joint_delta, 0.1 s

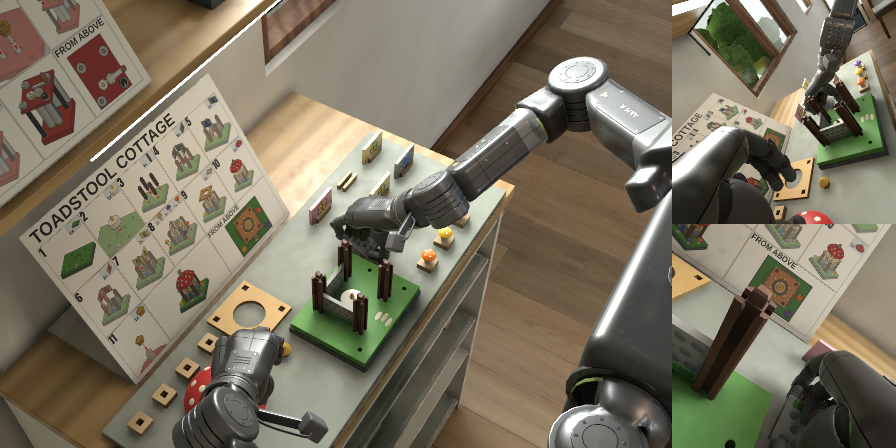R joints 75 40 -95 110 28 -67 88, 505 -110 871, 12 9 -99, 99 -1 12, 20, tips 16 21 106, 17 70 107, 6 44 67, -9 41 60, -21 40 54. L joints 84 78 -80 109 127 -50 -48, 428 253 1042, 13 -28 -95, -40 86 -31, 30, tips 14 -24 124, 24 -69 125, 6 -69 125, -10 -40 66, -21 -39 59. Torso joints 309. Base. Camera 41 686 2014, 35 -55 -76, -84 -54 0

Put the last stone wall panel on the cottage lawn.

R514490507469585504459485t500503499i500498499m500500500r499501499l500500500 L500500500500500500500499t500500500i500501500m500500500r500500500l501500499 B500500500
